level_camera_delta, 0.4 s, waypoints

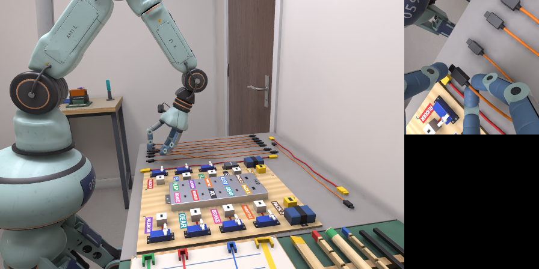R -146 318 816, -47 88 -12, 85 48 23, 21, tips 0 -38 147, 7 4 147, -7 4 147. Base. Camera 367, -1 31 95, 100 4 0

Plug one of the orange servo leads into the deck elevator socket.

R500501500496507519499i499500500m501500500 B500500500
